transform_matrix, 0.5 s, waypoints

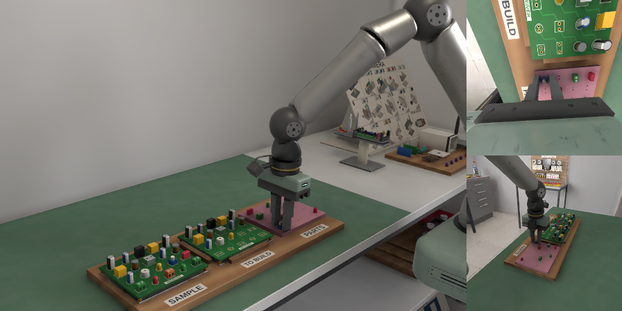R 351 393 894, 0 0 -100, 100 0 0, 21. Camera -306 1200 1397, 67 -67 -32, -70 -72 3
matrix: 0.000 1.000 0.003 0.351 1.000 0.000 0.002 0.393 0.002 0.003 -1.000 0.894; gripper: 0.021

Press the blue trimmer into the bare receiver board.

matrix: 0.001 1.000 0.003 0.352 1.000 -0.001 0.003 0.394 0.003 0.003 -1.000 0.894; gripper: 0.000
